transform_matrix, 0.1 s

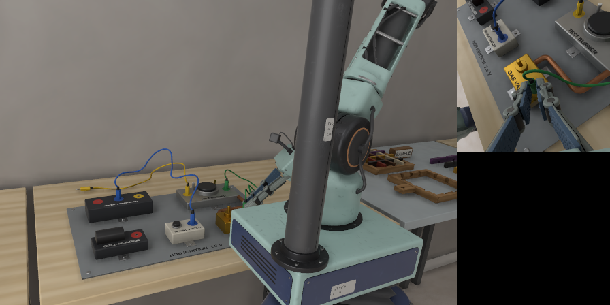R 319 -15 69, 23 62 -75, 94 -35 -1, 11. Base. Camera -506 491 524, 84 -44 -31, -44 -89 6
matrix: 0.268 0.936 0.229 0.319 0.700 -0.352 0.621 -0.015 0.662 -0.006 -0.749 0.069; gripper: 0.011
base: 0.000 0.000 0.000

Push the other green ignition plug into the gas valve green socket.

matrix: 0.278 0.936 0.217 0.318 0.714 -0.353 0.604 -0.016 0.642 -0.013 -0.767 0.059; gripper: 0.000
